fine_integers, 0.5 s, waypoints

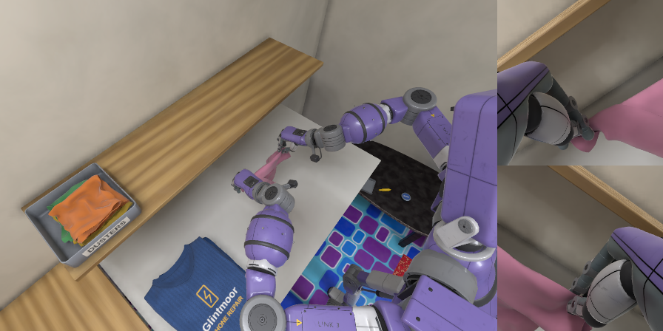R 602 -109 1030, 29 8 -95, 95 6 30, 0, tips 15 36 123, 21 48 125, 4 45 125, -13 47 122. L 603 103 1029, 29 -7 -95, -95 7 -30, 0, tips 12 -55 120, 21 -42 122, 0 -56 128, -13 -47 121. Base. Camera 304 435 1826, 36 -42 -83, -76 -65 0
60163,-10888,102968,20144,21604,3888,0,1535,3628,12346,2138,4798,12491,428,4550,12471,-1282,4712,12205,60255,10327,102918,-19946,21707,-3782,0,1190,-5479,12034,2058,-4151,12212,23,-5568,12797,-1271,-4672,12115,0,0,0

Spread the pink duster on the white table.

55485,-10876,99337,20717,22166,2734,0,2114,7644,10056,1809,2286,11026,534,3410,11773,-1283,4709,12207,55623,10351,99319,-20429,22343,-2847,0,2060,-8604,9914,1760,-2330,11108,554,-3710,11772,-1269,-4661,12110,15,-21,-1
